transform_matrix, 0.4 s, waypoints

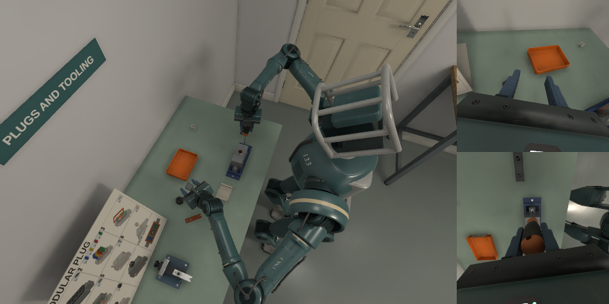R 378 -127 203, -1 -2 -100, -99 -17 2, 33. L 534 196 123, 71 -41 -57, -49 -87 1, 50. Base. Camera 257 521 1096, 15 -48 -86, -94 -33 2
right matrix: 0.166 -0.986 -0.013 0.378 -0.986 -0.166 -0.016 -0.127 0.014 0.016 -1.000 0.203; gripper: 0.033
left matrix: 0.503 -0.488 0.713 0.534 -0.270 -0.873 -0.407 0.196 0.821 0.012 -0.571 0.123; gripper: 0.050
base: 0.000 0.000 0.000

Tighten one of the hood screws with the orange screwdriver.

right matrix: 0.062 -0.998 -0.015 0.378 -0.998 -0.062 -0.015 -0.127 0.014 0.016 -1.000 0.203; gripper: 0.000
left matrix: 0.503 -0.488 0.713 0.535 -0.270 -0.873 -0.407 0.195 0.821 0.012 -0.571 0.123; gripper: 0.051
